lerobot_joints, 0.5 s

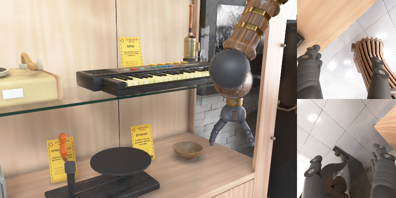R joints 29 0 41 0 -70 -90, 579 -237 698, 0 0 -100, 0 100 0, 126, tips 0 -75 145, 23 74 147, 0 74 147, -23 74 147. L joints -35 25 118 20 -81 101, 237 331 777, 0 0 -100, 0 -100 0, 126, tips 0 76 145, 23 -74 147, 0 -74 147, -23 -74 147. Torso joints 867. Camera -798 447 1182, 95 19 -23, 20 -98 0
{"right_j1.pos": 28.6, "right_j2.pos": 0.0, "right_j3.pos": 41.0, "right_j4.pos": 0.0, "right_j5.pos": -69.6, "right_j6.pos": -90.0, "right_grip.pos": 100, "right_thumb_x.pos": 0.0, "right_thumb_y.pos": -75.3, "right_thumb_z.pos": 145.1, "right_index_x.pos": 23.0, "right_index_y.pos": 73.6, "right_index_z.pos": 146.8, "right_middle_x.pos": 0.0, "right_middle_y.pos": 73.6, "right_middle_z.pos": 146.8, "right_ring_x.pos": -23.0, "right_ring_y.pos": 73.6, "right_ring_z.pos": 146.8, "left_j1.pos": -35.0, "left_j2.pos": 24.6, "left_j3.pos": 117.7, "left_j4.pos": 20.2, "left_j5.pos": -80.7, "left_j6.pos": 101.3, "left_grip.pos": 100, "left_thumb_x.pos": 0.0, "left_thumb_y.pos": 75.7, "left_thumb_z.pos": 144.9, "left_index_x.pos": 23.0, "left_index_y.pos": -74.1, "left_index_z.pos": 146.5, "left_middle_x.pos": 0.0, "left_middle_y.pos": -74.1, "left_middle_z.pos": 146.5, "left_ring_x.pos": -23.0, "left_ring_y.pos": -74.1, "left_ring_z.pos": 146.5, "t1.pos": 867.3}

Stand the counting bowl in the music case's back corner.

{"right_j1.pos": 28.8, "right_j2.pos": 0.0, "right_j3.pos": 40.5, "right_j4.pos": 0.1, "right_j5.pos": -69.4, "right_j6.pos": -90.0, "right_grip.pos": 100, "right_thumb_x.pos": 0.0, "right_thumb_y.pos": -75.3, "right_thumb_z.pos": 145.1, "right_index_x.pos": 23.0, "right_index_y.pos": 73.6, "right_index_z.pos": 146.8, "right_middle_x.pos": 0.0, "right_middle_y.pos": 73.6, "right_middle_z.pos": 146.8, "right_ring_x.pos": -23.0, "right_ring_y.pos": 73.6, "right_ring_z.pos": 146.8, "left_j1.pos": -32.6, "left_j2.pos": 16.3, "left_j3.pos": 114.4, "left_j4.pos": 9.6, "left_j5.pos": -78.4, "left_j6.pos": 94.6, "left_grip.pos": 84, "left_thumb_x.pos": 0.0, "left_thumb_y.pos": 62.1, "left_thumb_z.pos": 145.3, "left_index_x.pos": 23.0, "left_index_y.pos": -60.1, "left_index_z.pos": 146.9, "left_middle_x.pos": 0.0, "left_middle_y.pos": -60.1, "left_middle_z.pos": 146.9, "left_ring_x.pos": -23.0, "left_ring_y.pos": -60.1, "left_ring_z.pos": 146.9, "t1.pos": 867.3}
